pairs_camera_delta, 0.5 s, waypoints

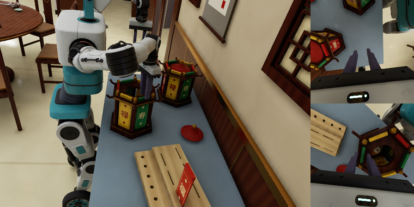R -50 -45 1057, -14 81 57, -56 -54 63, 32. L -102 -332 1328, -14 81 57, -99 -6 -16, 35. Base. Camera 834, 15 -81 -57

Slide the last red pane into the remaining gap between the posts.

R: position x=+35 y=+21 z=-73 rotation rx=+1.2 ry=-8.0 rz=-5.4 | L: position x=+0 y=+0 z=+0 | base forward=+0 left=+0 turn_left=+0.0
